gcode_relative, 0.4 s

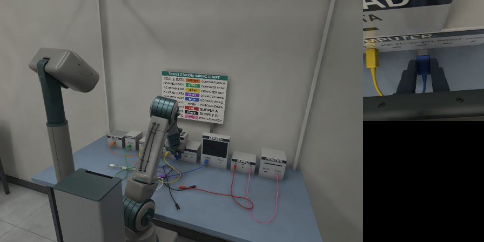R 626 44 53, 49 0 -87, 1 -100 0, 20. Base. Camera -502 -355 701, 89 30 -33, 33 -94 3

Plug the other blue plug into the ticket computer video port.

G91 G1 X19.1 Y-0.3 Z0.0 A0.0 B0.0 C0.0 S0.0
